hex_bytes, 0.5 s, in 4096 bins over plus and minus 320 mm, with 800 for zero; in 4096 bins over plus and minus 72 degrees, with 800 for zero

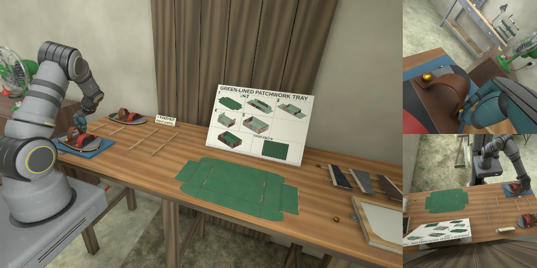R -554 433 864, -1 100 0, -93 -1 37, 0, tips 13 31 105, 14 46 105, 6 36 62. Base. Camera 486, 1 45 89, 100 -3 0

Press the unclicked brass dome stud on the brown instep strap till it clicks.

8047FA828800800800FFF8008008007FC808803800800800800800800
